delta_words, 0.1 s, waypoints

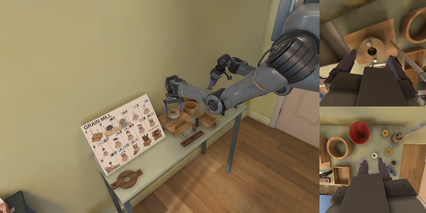R 307 746 1225, -26 94 21, 63 0 78, 31. L 22 787 1019, -1 100 1, 98 1 19, 94. Base. Camera 908, -5 59 80, 100 9 0

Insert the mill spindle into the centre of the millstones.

R right 4 up 13 away 25 tipaway 1 cw 2 close 2 L right 11 up 5 near 16 tipnear 1 cw 1 B500500500
